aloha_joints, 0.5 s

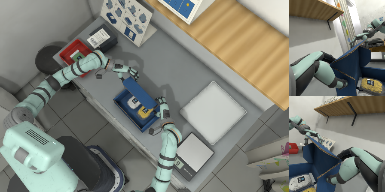R joints 49 39 -18 94 100 -64 21, 582 -92 191, 1 64 -77, 77 49 41, 47, tips 11 9 105, 18 70 105, 4 69 105. L joints 48 35 -14 93 99 -69 21, 581 88 188, 0 -64 -77, -77 49 -41, 46, tips 11 -9 105, 18 -67 106, 4 -68 105. Torso joints 228. Base. Camera 305 -369 1511, 19 25 -95, 73 -68 -3
[0.837, 0.607, -0.242, 1.626, 1.721, -1.206, 0.365, 0.57, 0.011, -0.009, 0.105, 0.018, -0.067, 0.106, 0.004, -0.068, 0.105, 0.853, 0.677, -0.306, 1.638, 1.739, -1.126, 0.367, 0.59, 0.011, 0.009, 0.105, 0.018, 0.070, 0.105, 0.004, 0.069, 0.105, 0.228, 0.000, 0.000, 0.000]

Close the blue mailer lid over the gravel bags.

[0.677, 0.595, -0.229, 1.776, 1.655, -1.173, 0.366, 0.29, 0.012, -0.016, 0.104, 0.018, -0.061, 0.105, 0.004, -0.062, 0.105, 0.695, 0.686, -0.305, 1.790, 1.666, -1.066, 0.370, 0.60, 0.014, 0.008, 0.104, 0.018, 0.069, 0.105, 0.004, 0.069, 0.106, 0.228, 0.000, 0.000, 0.000]
